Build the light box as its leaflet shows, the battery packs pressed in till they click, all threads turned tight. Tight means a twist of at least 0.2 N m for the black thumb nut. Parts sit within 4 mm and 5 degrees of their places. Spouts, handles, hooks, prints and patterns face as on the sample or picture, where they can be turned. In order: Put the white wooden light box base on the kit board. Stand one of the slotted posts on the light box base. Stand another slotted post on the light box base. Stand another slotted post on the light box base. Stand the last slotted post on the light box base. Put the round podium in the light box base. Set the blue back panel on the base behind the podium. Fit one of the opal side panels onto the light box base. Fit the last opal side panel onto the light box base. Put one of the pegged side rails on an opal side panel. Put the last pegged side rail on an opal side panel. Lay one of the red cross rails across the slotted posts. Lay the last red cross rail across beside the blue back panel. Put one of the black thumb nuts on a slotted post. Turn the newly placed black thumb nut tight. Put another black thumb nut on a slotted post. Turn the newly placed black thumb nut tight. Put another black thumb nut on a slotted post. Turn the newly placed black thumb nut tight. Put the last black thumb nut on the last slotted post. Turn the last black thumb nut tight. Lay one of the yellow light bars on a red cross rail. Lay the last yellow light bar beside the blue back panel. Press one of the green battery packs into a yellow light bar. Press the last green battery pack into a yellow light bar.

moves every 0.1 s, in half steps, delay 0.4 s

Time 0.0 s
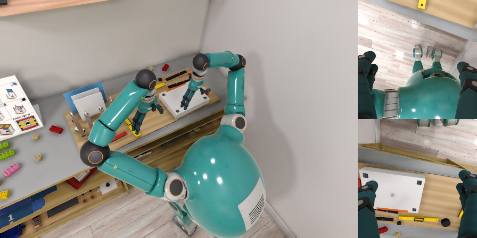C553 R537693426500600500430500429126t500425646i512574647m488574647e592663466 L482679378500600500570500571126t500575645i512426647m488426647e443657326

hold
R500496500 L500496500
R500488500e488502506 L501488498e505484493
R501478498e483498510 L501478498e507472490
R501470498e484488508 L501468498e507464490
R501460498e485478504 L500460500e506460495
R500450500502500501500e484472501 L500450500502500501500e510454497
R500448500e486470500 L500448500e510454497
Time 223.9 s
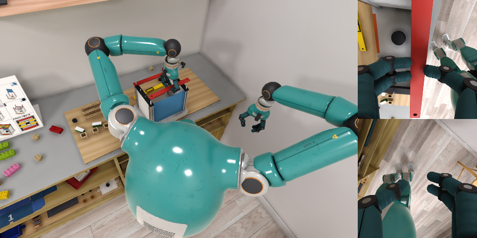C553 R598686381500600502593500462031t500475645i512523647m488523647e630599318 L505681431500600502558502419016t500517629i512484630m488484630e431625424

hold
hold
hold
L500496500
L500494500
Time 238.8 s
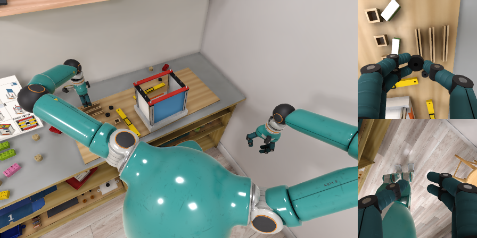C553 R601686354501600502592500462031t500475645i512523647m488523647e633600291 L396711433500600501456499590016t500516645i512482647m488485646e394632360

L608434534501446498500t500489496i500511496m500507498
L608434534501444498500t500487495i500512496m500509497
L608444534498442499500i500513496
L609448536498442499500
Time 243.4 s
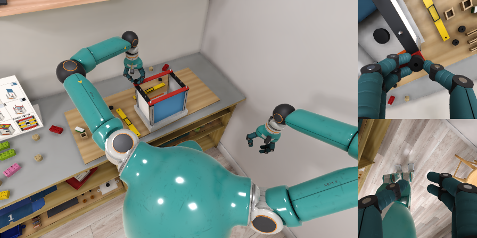C553 R601686354500600502592500462031t500475645i512523647m488523647e633600291 L459685449501600501400501501015t500516645i512483646m488485645e416626387

L502502501500616500500
L502502501500616500500
L500502500500616500500t500486494i500513495m500509497
L500502500500616500500t500485493i500514495m500510496
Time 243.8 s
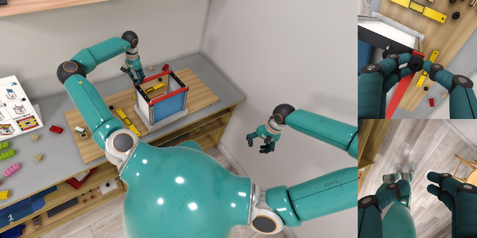C553 R601686354501600502592500462031t500475645i512523647m488523647e633600291 L459685449501600500417501556015t500516645i512482646m488485645e416628388

L500502500502616501500t500484493i500515495m500511496
L502502501502616501500e502500501
L500502500500616500500
L501502498500616500500
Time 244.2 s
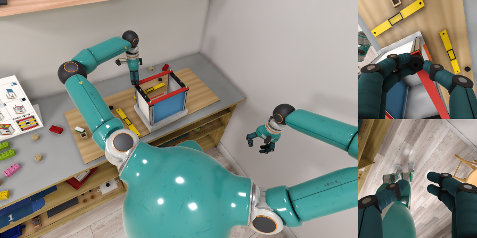C553 R601686354500600502593501462031t500475645i512523647m488523647e633599291 L459685449501600499488501599015t500516645i512482646m488485645e416628388

L501504498500616500500t500489496i500510497m500507498
L500502500500616500500t500487495i500512496m500508497
L500502500500616500500t500485494i500513495m500510497e500500500
L500504500500616500500t500483493i500515495m500511496
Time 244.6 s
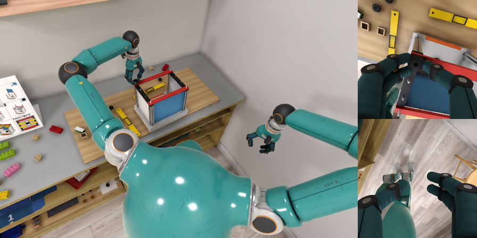C553 R601686354500600503593501462031t500475645i512523647m488523647e633599291 L459685449500600499574500567015t500516645i512482646m488485645e416629389

L498502499500616500500
L498502499500618500500
L498504499500618500500
L500504500500616500500
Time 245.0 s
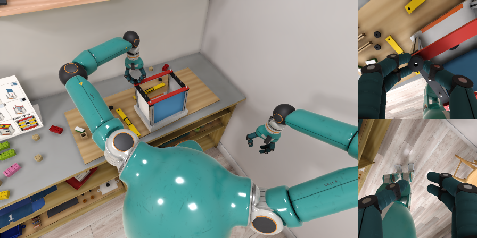C553 R601686354501600503593500462031t500475645i512523647m488523647e633599291 L460685449499600500599501488015t500516645i512482646m488485645e416630389

L500502500500616500500e498500499
L498504499500616500500
L497504501500616500500
L497502501500616500500
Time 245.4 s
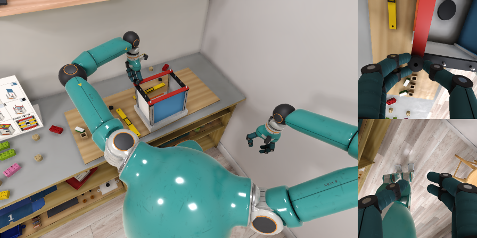C553 R601686354501600502593500462031t500475645i512523647m488523647e633599291 L459685448499600500556501417015t500516645i512482646m488485645e415632389

L499502502499586502500t500485493
L500504500499540502500
hold
L500502500498502499500
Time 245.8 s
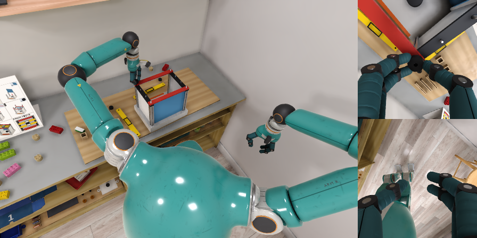C553 R601686354501600503593500462031t500475645i512523647m488523647e633599291 L459685449500600501475501403015t500516645i512482646m488485645e415632388

hold
hold
L502502501500498500500
L502502501500496500500t500492497i500507498m500505498
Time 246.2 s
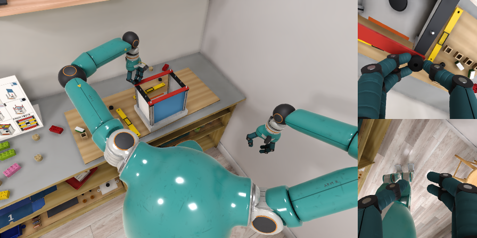C553 R601686354500600503593501462031t500475645i512523647m488523647e633599291 L459685449499600501449501414015t500516645i512482646m488485645e414633388

L502502501500490500500t500501500i500499500m500499500
L500502500500472500500t500502500i500498500m500498500
L500498500500450500500t500502500i500497500m500497500e501490498
L503494499500420500500t500503500i500496500m500496500
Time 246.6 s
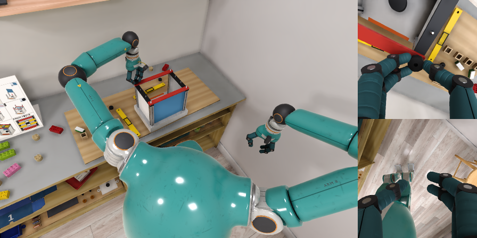C553 R601686354501600502593500462031t500475645i512523647m488523647e633599291 L459685449500600500448500414015t500516645i512483646m488485645e415633389

L504492500500394500500t500505500i500496500m500495500
L503490499500382500500t500505500m500496501
L502490501500380500500m500497501
L502494501500382500500m500498501
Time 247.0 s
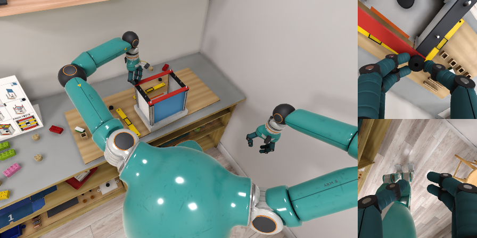C553 R601686354501600502592500462031t500475645i512523647m488523647e633599291 L459685449500600500473500404021t500519645i512480647m488482645e415632388

L502498501500382500500e504490500
L501500503500380500500
L501500503500380500500
L501502503500382500500
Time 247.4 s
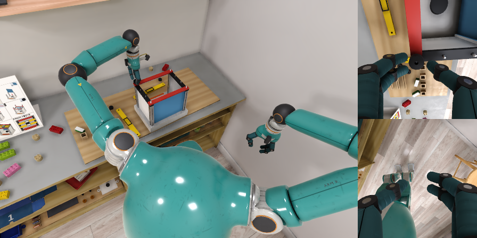C553 R601686354501600503593500462031t500475645i512523647m488523647e633600291 L459683449500600500555500416030t500524645i512477647m488478646e415631389

L499502502500382500500
L499500502500380500500e502488496
L499500502500380500500
L499498502500382500500
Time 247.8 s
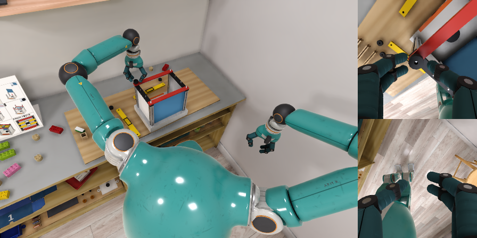C553 R601686354500600503593501462031t500475645i512523647m488523647e633599291 L460683449500600500599500488031t500525645i512476647m488477647e416630389

L499500502500382500500
L499500502502380501500
L498500499500380500500
L498500499500380500500
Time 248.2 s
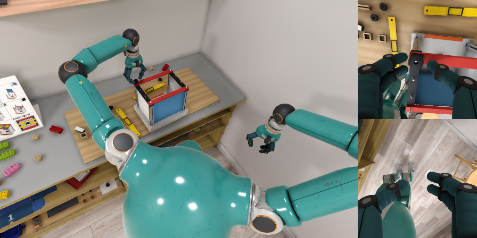C553 R601686354501600503593500462031t500475645i512523647m488523647e633599291 L460683449500600500573500569031t500525645i512476647m488477647e417628389

L498500499500382500500e500490496
L498500499500382500500
L498500499500382500500
L498504499500380500500
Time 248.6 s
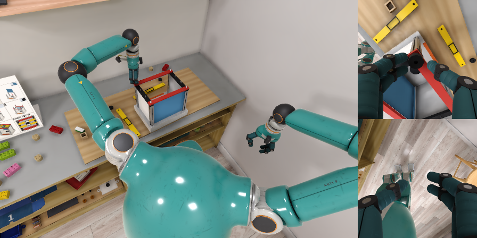C553 R601686354501600502593500462031t500475645i512523647m488523647e633599291 L459683449500600500494500600031t500525645i512476647m488477647e416628388

L499506497500380500500
L499508497500382500500e501494498
L499508497500382500500e501494498
L501508498500380500500e502490496
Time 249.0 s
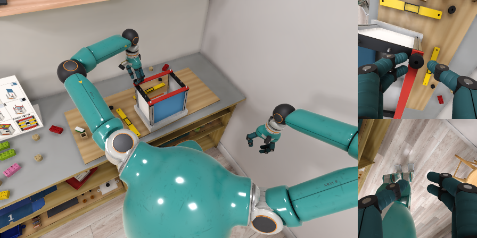C553 R601686354501600502593500462031t500475645i512523647m488523647e633599291 L459683449500600500420500560031t500525645i512476647m488477647e416627388

L501508498500388500500e501494498
L501502498501430498500
L500500500501474498500
hold
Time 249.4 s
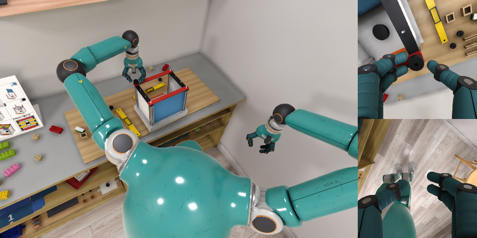C553 R601686354501600503593500462031t500475645i512523647m488523647e633599291 L459685449500600500403500477031t500525645i512476647m488477647e416626387

hold
L500502500500502500500t500497500i500505500m500504500
L497504501500506500500t500496500m500505500
L497502501500510500500i500505500
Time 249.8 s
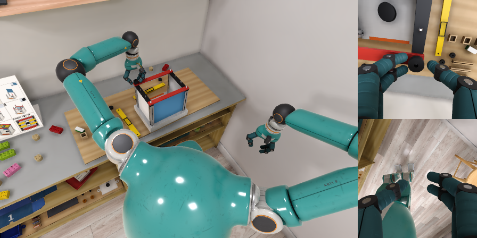C553 R601686354501600502592500462031t500475645i512523647m488523647e633600291 L459685449500600501421501438031t500525645i512476647m488477647e416625387

L497500501500520500500t500496501i500505500m500505500
L500500500500556500500t500496501
L499502502497592501500t500501500i500501500m500501500
L499502502497608501500t500494497i500506497m500504498
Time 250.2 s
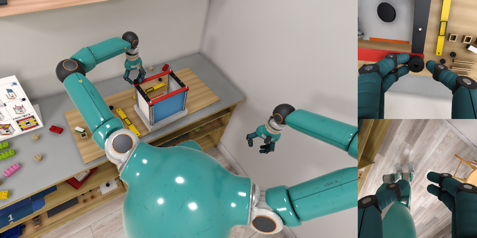C553 R601686354501600502593500462031t500475645i512523647m488523647e633600291 L459686449500600501419501441024t500522645i512480647m488480647e416625387

L499500502500612500500t500487494i500511495m500509496
L501500503501614498500t500483492i500514494m500512495
L502498501500614500500t500483493e502500501
L502498501500614500500i500514495m500512496
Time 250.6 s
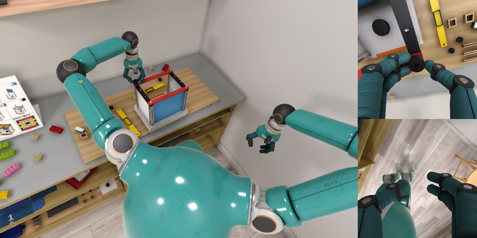C553 R601686354501600503592500462031t500475645i512523647m488523647e633600291 L459686449500600500401500485020t500520646i512482647m488484647e416626387

L502498501500614500500
L502500501500614500500
L502500501500614500500
L502500501500614500500e502500501
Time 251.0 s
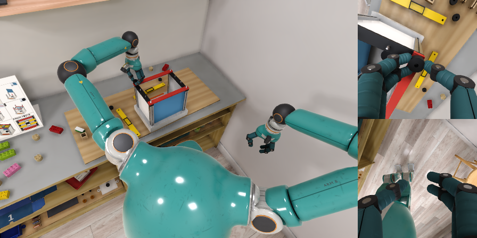C553 R601686354501600503593500462031t500475645i512523647m488523647e633600291 L459686449500600500422500563016t500517644i512483646m488485645e416627388

L502500501500614500500
L503498499500612500500
L503500499500612500500
L501500498498614499500
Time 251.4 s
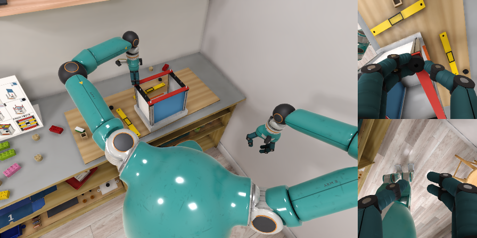C553 R601686354501600502593500462031t500475645i512523647m488523647e633600291 L459686449500600499494501600016t500517644i512483646m488486646e416629389

L501498498498614499500
L501498498501614498500e498500499
L501498498501614498500
L501498498500614500500
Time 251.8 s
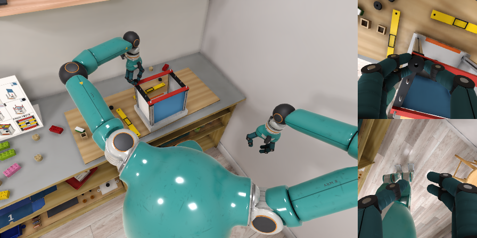C553 R601686354501600502593500462031t500475645i512523647m488523647e633599291 L459686449499600499570501572016t500517644i512483646m488486646e416630389

L501500498500614500500
L501500498499614497500
L499500497498614499500e497498496
L498500499500612500500
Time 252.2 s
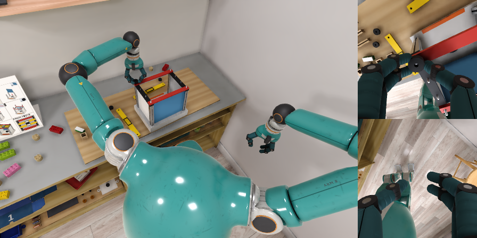C553 R601686354501600503593500462031t500475645i512523647m488523647e633599291 L459686449499600499600501496016t500517644i512483646m488486646e416630389

L498498499500614500500
L498498499498614499500
L498500499498614499500
L498500499499614497500
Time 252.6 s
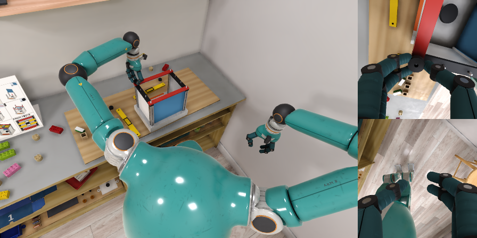C553 R601686354501600502593500462031t500475645i512523647m488523647e633599291 L459686449499600499564500423016t500517644i512483646m488486646e416631389

L498498499501606498500e498500499
L500500500500566500500
L500498500500526500500
hold
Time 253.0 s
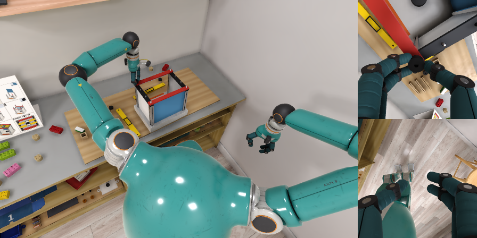C553 R601686354501600502593500462031t500475645i512523647m488523647e633599291 L459686449499600499497499400016t500517644i512483646m488486646e415633389

hold
hold
hold
hold
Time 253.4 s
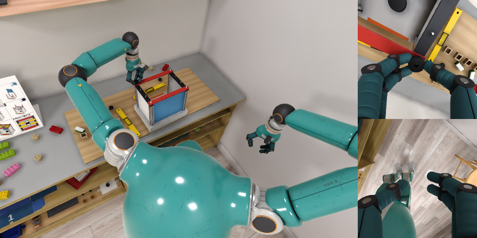C553 R601686354500600502593500462031t500475645i512523647m488523647e633599291 L459686449500600500448500415016t500517644i512483646m488486646e415633389

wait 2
L501498498500496500500t500492497i500507498m500506498
L501496498500490500500t500501500i500501500m500501500
L500496500499474502500t500501500i500499500m500499500
L500494500499452502500t500502500i500497500m500497500
L503492499500420500500t500503500i500496500m500496500
L503490499500396500500i500496500
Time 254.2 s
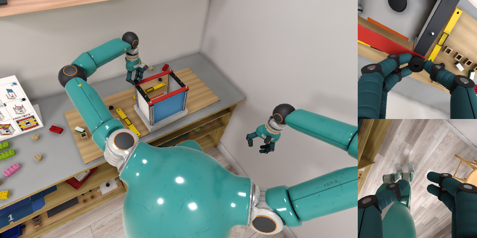C553 R601686354501600502593500462031t500475645i512523647m488523647e633599291 L459686448500600500449500414016t500518644i512483646m488485646e415633389

L502490501500384500500e503490499
L502492501502380501500i500498500m500496500e504486500
L502494501502380501500t500501500i500498500m500496500
L502498501500382500500t500502500
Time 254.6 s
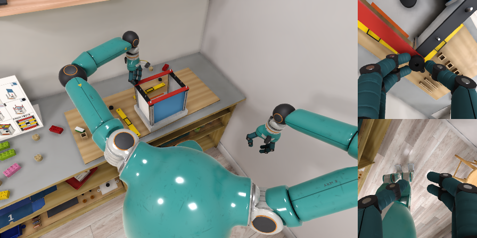C553 R601686354500600502593500462031t500475645i512523647m488523647e633599291 L459685448500600499483499401022t500521645i512481646m488483646e415632389

L501500503500382500500
L501500503500380500500
L499500502502380501500m500499500e503490499
L499500502502382501500
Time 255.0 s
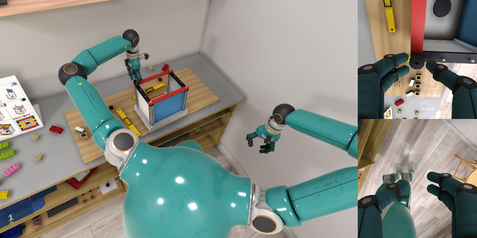C553 R601686354501600502592500462031t500475645i512523647m488523647e633599291 L459683449500600500564500423027t500523645i512478647m488479646e416630389

L500498500500382500500
L500500500500382500500
L499500502500380500500
L499500502500380500500
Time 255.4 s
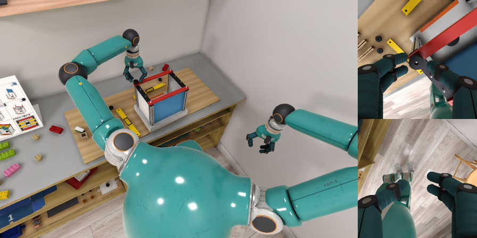C553 R601686354501600502593500462031t500475645i512523647m488523647e633599291 L460683449500600500600500500030t500524645i512477647m488477646e416630389

L497500501500380500500e503490499
L497500501500382500500
L497498501500382500500
L498498499500380500500
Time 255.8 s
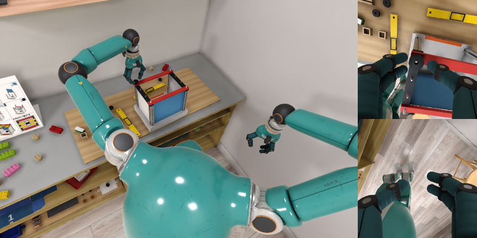C553 R601686354500600502593500462031t500475645i512523647m488523647e633599291 L459683449500600500565500576031t500524645i512477647m488477646e416629389

L498500499500380500500
L499500497499382502500e502490496
L499502497499382502500
L501504498502382501500
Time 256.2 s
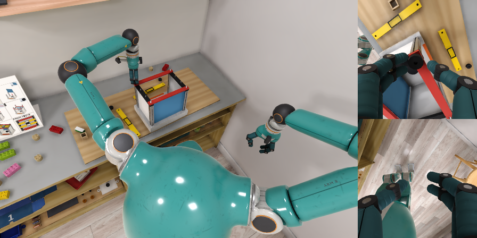C553 R601686354501600502592500462031t500475645i512523647m488523647e633600291 L459683449500600500483500599031t500524645i512477647m488476646e416628388

L498510499502380501500
L498510499500380500500
L499508497500382500500
L501506498500390500500e500492496
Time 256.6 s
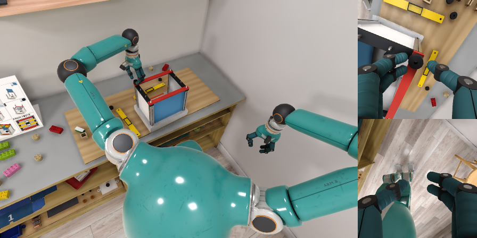C553 R601686354501600503593500462031t500475645i512523647m488523647e633600291 L459683449500600500414500550031t500524645i512477647m488476646e417626388

L501504498500430500500
L501500498500472500500
hold
L500500500
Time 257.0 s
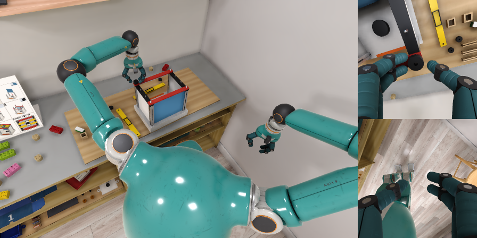C553 R601686354501600502593500462031t500475645i512523647m488523647e633600291 L459685449500600500403499476031t500524645i512477647m488476646e416626388

hold
hold
hold
L499502502
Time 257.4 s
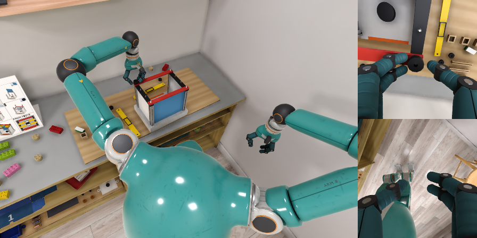C553 R601686354501600502593500462031t500475645i512523647m488523647e633599291 L459685448500600500422499438031t500524645i512477647m488476646e417625387

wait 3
L501500498500502500500t500496500i500505500m500504500
L501500498500506500500
L500500500500510500500i500505500m500504500
L500500500500520500500t500496500i500505500m500504500
L500500500500556500500m500504500
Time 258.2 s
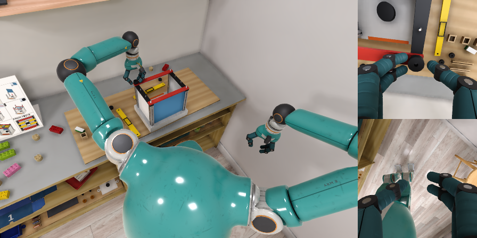C553 R601686354501600502593500462031t500475645i512523647m488523647e633599291 L459686449500600500421499438031t500524645i512477647m488476646e417625387

L499500502500592500500t500499501i500501500m500501501
L499500502500608500500t500496499i500504499m500503499
L499502502500612500500t500489496i500509496m500507497
L499502502500614500500t500483492i500514494m500512495e500500500
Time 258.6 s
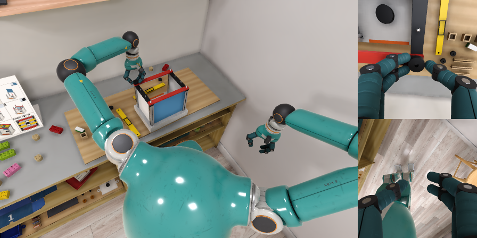C553 R601686354501600502593500462031t500475645i512523647m488523647e633599291 L459686449500600500416499445022t500520645i512481647m488481646e417625387

L501500503500614500500t500484493
L502498501500614500500t500483493i500515495m500513495
L502500501500614500500
L502500501500614500500
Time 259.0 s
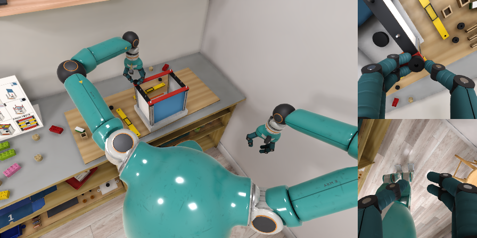C553 R601686354501600502593500462031t500475645i512523647m488523647e633599291 L459686449499600500401499515019t500519645i512483647m488483646e416627388

L502498501500614500500
L502500501500614500500e500500500
L503500499500614500500
L503498499500614500500
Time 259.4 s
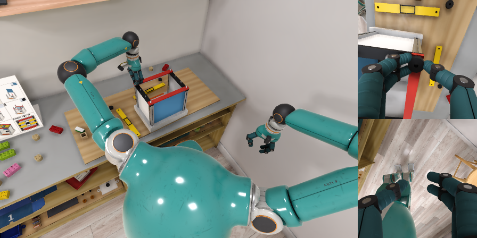C553 R601686354500600502593500462031t500475645i512523647m488523647e633599291 L459686449500600500445500584016t500517644i512484646m488484646e416628388

L501500498500614500500
L501500498500612500500
L501500498500612500500
L501500498500614500500e500500500
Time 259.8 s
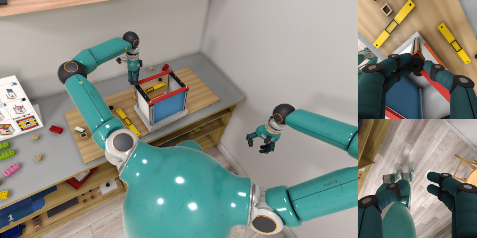C553 R601686354501600502593500462031t500475645i512523647m488523647e633599291 L459686449500600500525500597016t500517644i512484646m488484646e416629388

L501500498500614500500
L501500498500614500500
L501500498500614500500
L498500499500614500500
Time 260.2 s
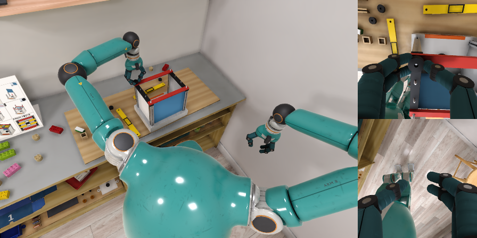C553 R601686354501600503593500462031t500475645i512523647m488523647e633599291 L460686449500600500588500547016t500517644i512484646m488484646e416630388

L498500499500614500500e498500499
L498500499500612500500
L498500499500612500500
L498500499500614500500
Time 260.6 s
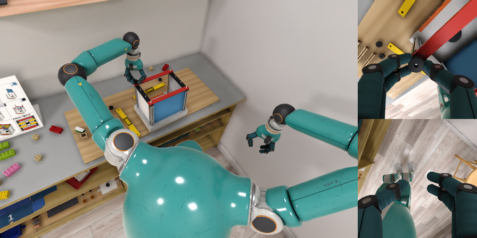C553 R601686354500600502593500462031t500475645i512523647m488523647e633599291 L460686449500600500597500476016t500517644i512484646m488484646e415631388

L498500499500614500500
L498500499500614500500e500500500
L498500499500606500500
L500500500500568500500
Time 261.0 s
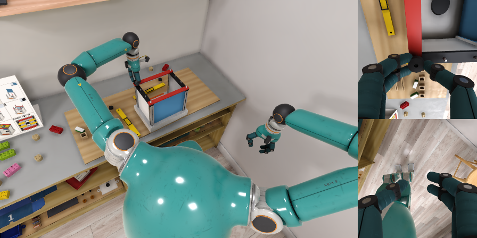C553 R601686354501600502592500462031t500475645i512523647m488523647e633600291 L459686448500600500538500408016t500517644i512484646m488484646e415632388

hold
hold
hold
L500500500500496500500t500492497i500507498m500506498
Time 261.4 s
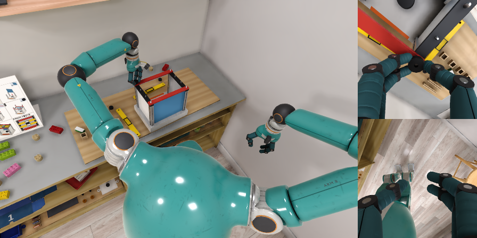C553 R601686354501600503593500462031t500475645i512523647m488523647e633599291 L459686448500600500459501409016t500517644i512484646m488484646e414632388

L500498500500490500500t500501500i500501500m500501500
L500498500500474500500t500502500i500498500m500499500
L500496500500452500500t500502500i500497500m500497500
L500492500499422502500t500503500i500496500m500496500
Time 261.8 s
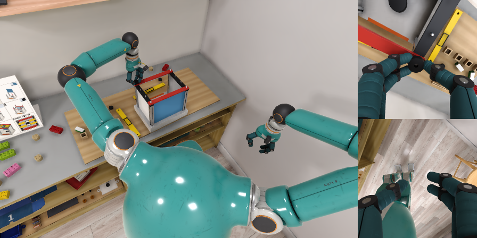C553 R601686354501600502593500462031t500475645i512523647m488523647e633599291 L459686448500600500449500414016t500517644i512484646m488484646e414633388

L503490499499396502500i500496500
L503490499502384501500e504488500
L502492501502382501500i500497500e504486497
L502494501500380500500t500502500m500498500
